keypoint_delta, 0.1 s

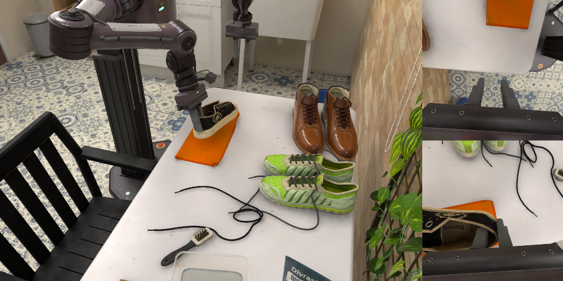R -49 647 870, 24 92 -31, -42 -18 -89, 15. L 99 588 1238, 0 100 0, -95 0 32, 30. Camera 775, -2 63 78, 100 2 0

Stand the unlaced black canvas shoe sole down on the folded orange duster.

R495520513499497494515503519 L500500500
